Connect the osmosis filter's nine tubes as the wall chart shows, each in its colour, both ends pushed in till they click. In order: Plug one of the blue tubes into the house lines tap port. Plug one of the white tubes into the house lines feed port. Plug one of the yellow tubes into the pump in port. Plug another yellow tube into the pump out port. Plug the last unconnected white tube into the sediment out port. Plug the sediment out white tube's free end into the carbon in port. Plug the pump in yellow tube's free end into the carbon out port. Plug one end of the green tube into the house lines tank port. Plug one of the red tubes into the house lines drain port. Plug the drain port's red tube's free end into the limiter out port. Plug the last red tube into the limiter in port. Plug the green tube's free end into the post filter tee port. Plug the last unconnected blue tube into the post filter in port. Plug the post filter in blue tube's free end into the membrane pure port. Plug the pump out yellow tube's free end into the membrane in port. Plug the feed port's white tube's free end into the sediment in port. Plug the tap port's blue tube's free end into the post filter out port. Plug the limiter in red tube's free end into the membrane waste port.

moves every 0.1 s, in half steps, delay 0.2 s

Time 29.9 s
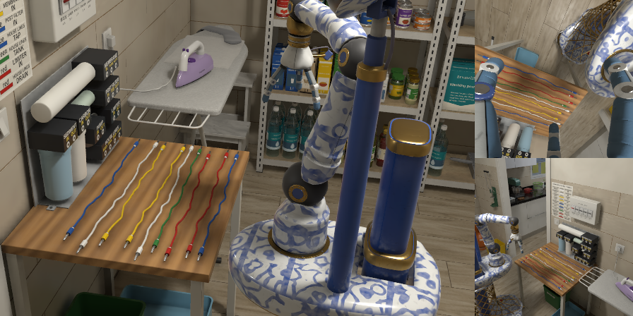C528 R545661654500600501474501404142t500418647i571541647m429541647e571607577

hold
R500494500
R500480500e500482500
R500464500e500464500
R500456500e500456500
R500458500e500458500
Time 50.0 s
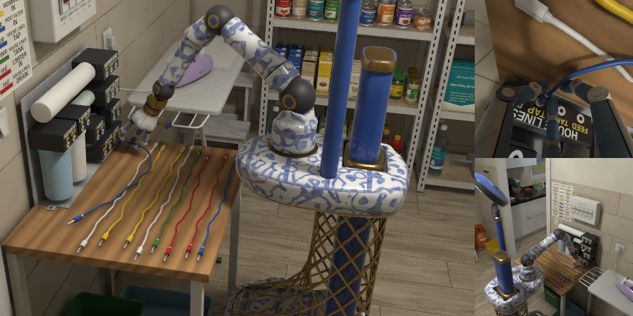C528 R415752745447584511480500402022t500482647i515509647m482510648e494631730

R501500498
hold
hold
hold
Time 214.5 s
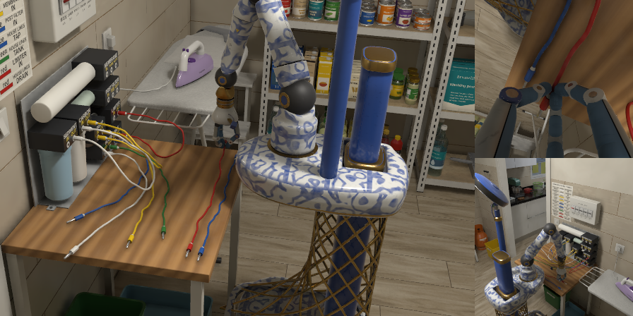C528 R497746737500600499402500518003t500487646i508505644m497505641e523606724

R488490492500490500500
R478480486502484501500
R470472480502476501500
R464468478500470500500
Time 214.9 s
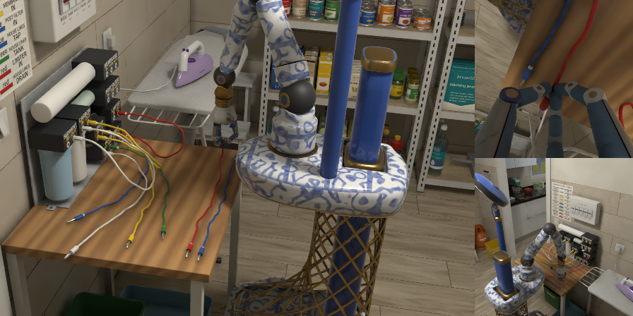C528 R494742735500600500400500507003t500487646i508505644m497505641e523605722

R459470478500466500500
R454470482500464500500
R453472483500466500500
R450476488501466503500
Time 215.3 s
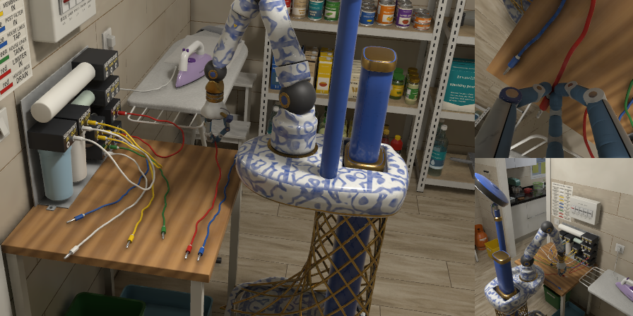C528 R485736731500600501401500485003t500487646i508505644m497505641e525602718

R448478492501466503500
R448480495500466500500
R446484498500466500500
R443486503502464501500
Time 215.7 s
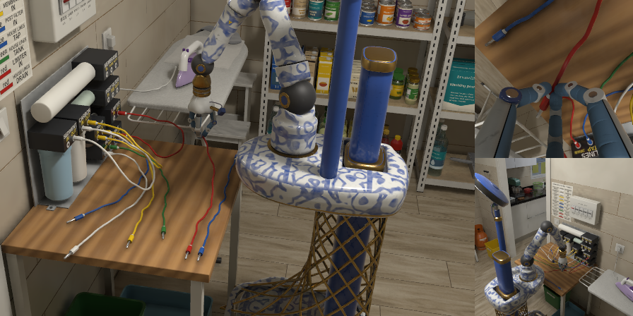C528 R474731729499600501409499459003t500487646i508505644m497505641e523603718

R441486506502464501500
R438488510502466501500e483524532
R438492514501466503500e483528539
R436494520501466503500t500509495i492495495m503495498e478530536
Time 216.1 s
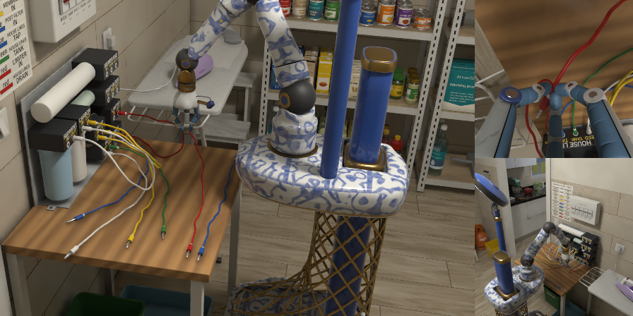C528 R461728730498600502423500436003t500487646i508505644m497505642e519607723

R435494522502466501500t500508496i493496496m502496499
R433494525502464501500t500509495i492495495m503495498
R432494530502464501500t500511494i489494493m505494496
R432496534501466503500t500513493i487492492m508492495
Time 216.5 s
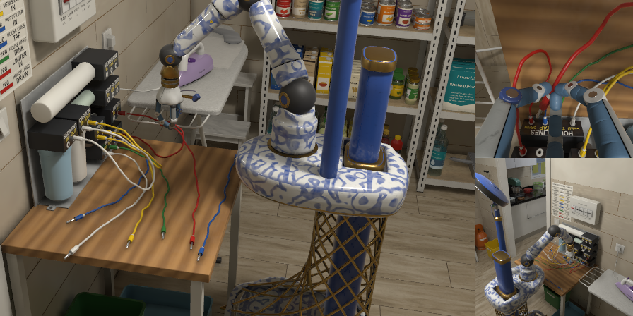C528 R444726736497600501446499416003t500487646i508505644m497505642e513614730

R432496534501466503500t500515492i485491490m510491493
R436498532502470501500t500517491i483490488m512490491
R438502528502476501500t500519489i480489486m514489489
R448508521503484502500t500519489
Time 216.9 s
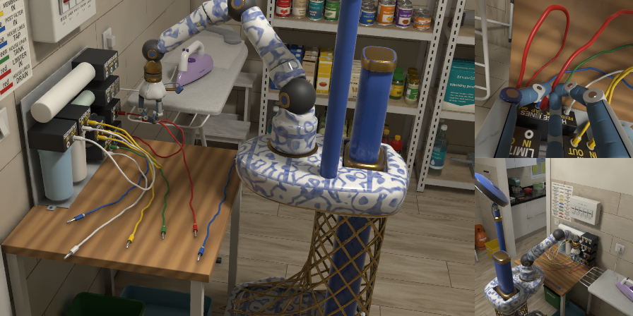C528 R431726742496600500465499406002t500488646i508505644m498504642e506625736

R460510514503492502500
R471508507501496503500
R483506503t500514493i486492491m508492494
Rt500512494i489493493m506493496
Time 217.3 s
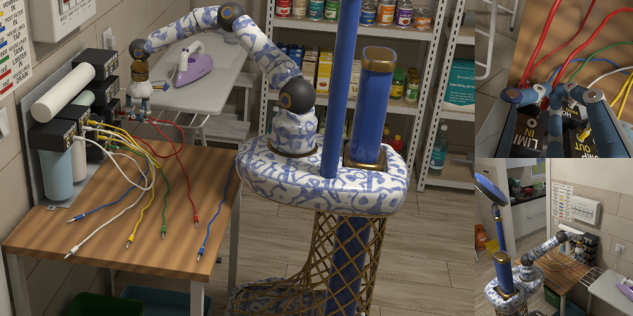C528 R422728746495600501474499404001t500488646i508505644m498505642e499633737

Rt500509496i493496496m502496498
R500500500
hold
Ri492495495m503495498
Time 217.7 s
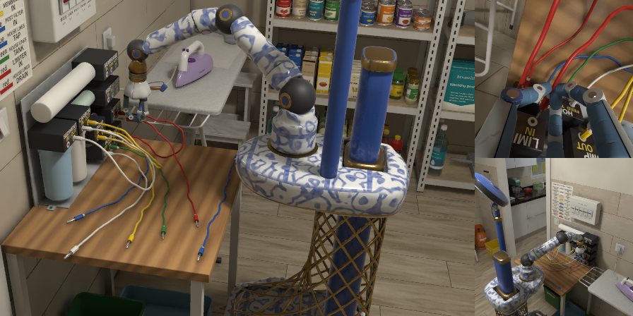C528 R421728746495600501474499404002t500488646i508505645m497505642e499633737

hold
Rt500511495i490494494m504494497
R496500502t500512494m505494496
R492500504501498498500i489493493m506494496
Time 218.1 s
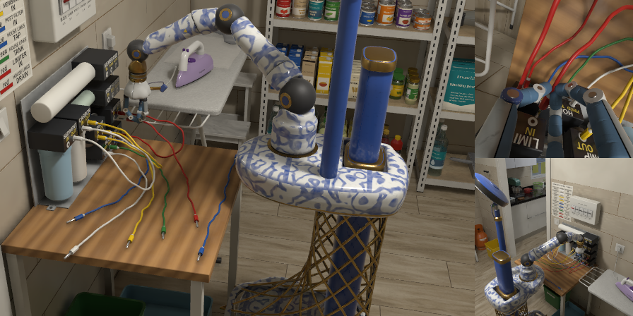C528 R421728746495600501474499404002t500488646i508505645m497505642e499633737

R487498506501496496500m506493496
R481498507
R482500505
R486500503
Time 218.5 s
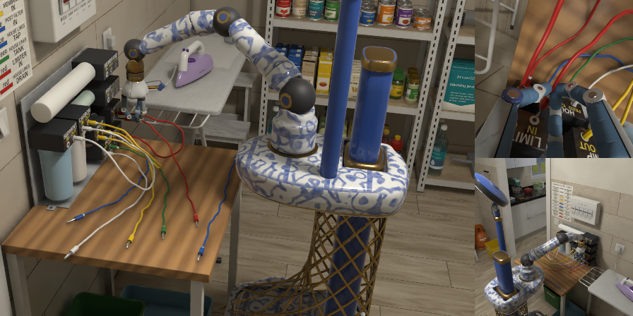C528 R418728747497600501475500403002t500488646i508505645m497505642e496636736

R483498503
R481500504500498500500
R482500502
R487498501
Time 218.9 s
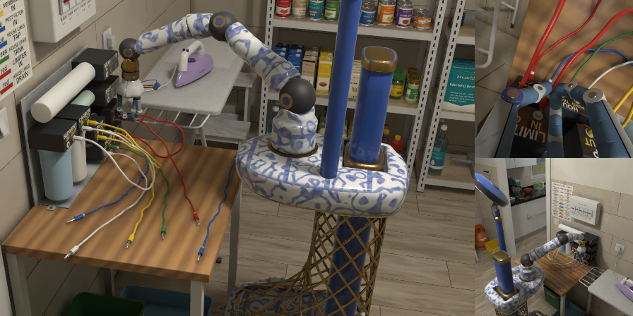C528 R415728748497600501476500403002t500488646i508505645m497505642e493640736

R492498502t500508496i493495496m501496499
Rt500501498i501500499m494500502
R493500500t500496500i506503502m488503504
Rt500495500i506504502m486504505
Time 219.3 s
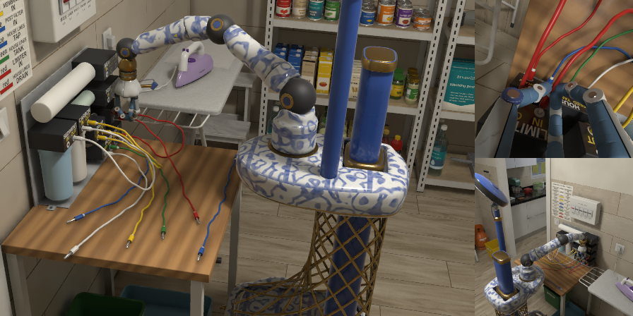C528 R413728748497600500476500403003t500487647i509505645m497505642e492641735

Rm485504505
Rm488502503
hold
hold
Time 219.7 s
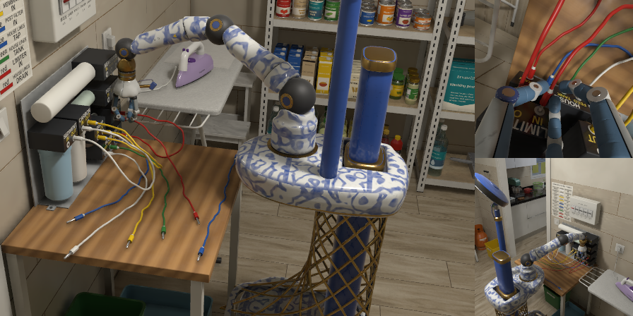C528 R413728748497600501476500403020t500482647i515509647m484510647e492641735

Rm498499500
R501500503501500503500m499498500
R503500502503500514500m500497500
R509502501505498525500m501497500
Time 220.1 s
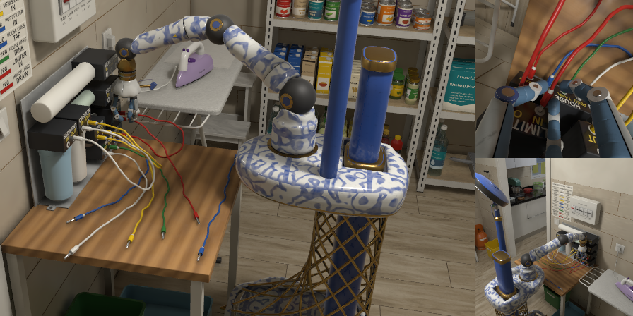C528 R413728748496600501476500403022t500482647i515509647m481511648e492641735

R513502499506496530500
R513502499508496532500m503496499
R513502499507496533500m504496498
R512502501505496532500m504496498
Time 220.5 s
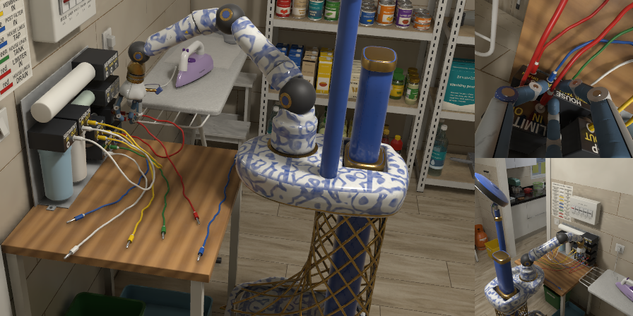C528 R414728748475597506478500402022t500482647i515509647m481510648e502630738

R512504501505496532500m504496498
R512504501505496532500t500503500i497498500m505496499
R513504499505498532500t500504498i495497497m506496497
R511502498506498530500t500512495i485491492m515491492
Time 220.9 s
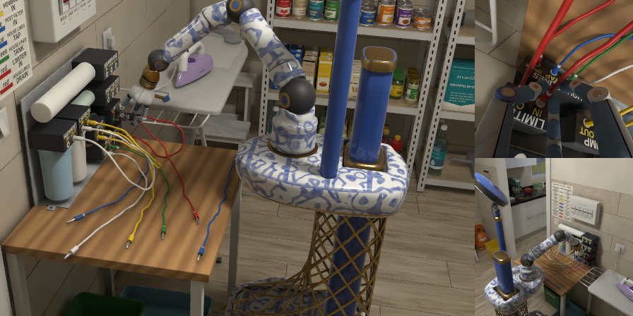C528 R415729748452587509481500402019t500483647i515509647m484509647e508622735

R507498500504498519500t500518490i477487484m523486484
R502494501t500518490i478487484m522487484
Rt500516491i481489487m515491489
Rt500517490i481488486m517489487
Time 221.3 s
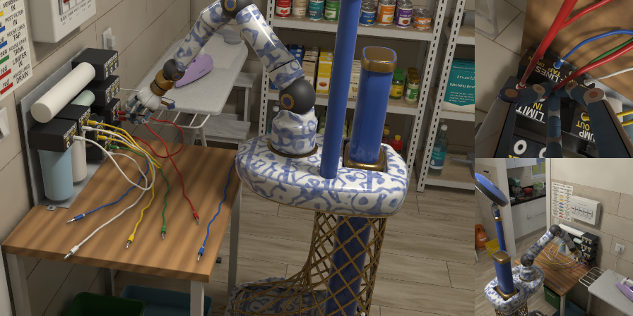C528 R416729748439579511483500401001t500489644i506505643m495504642e504617724

Rt500520488i479486483m520487484
Ri478486482m521487483
R494500501
R486498503
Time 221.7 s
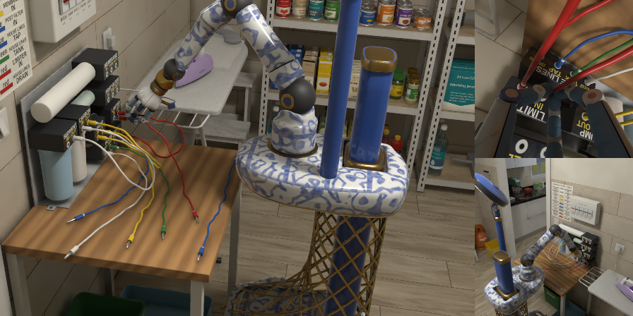C528 R416729748439579511483501401001t500489644i505505643m495504642e504617724

R482498502
R478498504i478485482
R478500504
R475498505
